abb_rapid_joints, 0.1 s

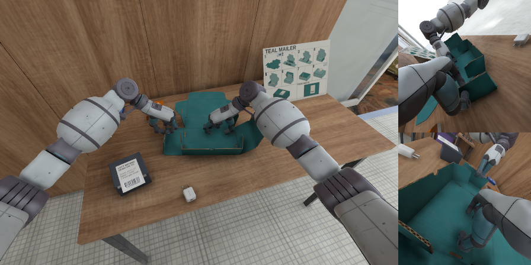R joints 68 22 -42 71 78 -80 -66, 774 -63 811, 2 4 -100, -5 100 3, 37, tips 22 19 139, 23 98 143, 9 54 93. L joints 62 35 -37 84 87 -78 -62, 729 163 854, 2 -12 -99, -5 99 -12, 0, tips 25 -37 135, 29 -57 132, 9 -55 80. Torso joints 487. Base. Head 2 48. Camera 187 3 1450, 68 3 -74, 4 -100 0
T_ROB_R: MoveAbsJ [67.7,22.3,-41.9,71.5,77.8,-79.9,-66.4], vmax, fine, tool0;
T_ROB_R: g_MoveTo 37.2;
T_ROB_R: Set_thumb [22.4,18.6,139.4];
T_ROB_R: Set_index [22.6,98.0,143.2];
T_ROB_R: Set_middle [8.6,54.3,92.5];
T_ROB_L: MoveAbsJ [62.1,35.5,-37.1,84.2,87.0,-78.4,-62.1], vmax, fine, tool0;
T_ROB_L: g_MoveTo 0.0;
T_ROB_L: Set_thumb [24.9,-36.5,134.6];
T_ROB_L: Set_index [29.2,-57.3,131.8];
T_ROB_L: Set_middle [8.6,-54.8,79.7];
Set_torso [486.6];
Set_base [0.0,0.0,0.0];
Set_head [2.3,47.6];

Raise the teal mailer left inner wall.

T_ROB_R: MoveAbsJ [67.7,21.8,-42.9,70.3,76.5,-79.6,-66.7], vmax, fine, tool0;
T_ROB_R: g_MoveTo 43.6;
T_ROB_R: Set_thumb [22.4,17.2,140.0];
T_ROB_R: Set_index [21.5,107.0,147.2];
T_ROB_R: Set_middle [8.6,54.4,92.4];
T_ROB_L: MoveAbsJ [64.7,35.1,-39.2,85.4,83.8,-80.0,-58.3], vmax, fine, tool0;
T_ROB_L: Set_thumb [26.1,-49.0,127.5];
T_ROB_L: Set_index [31.3,-48.5,125.9];
T_ROB_L: Set_middle [8.6,-55.5,79.1];
Set_torso [485.5];
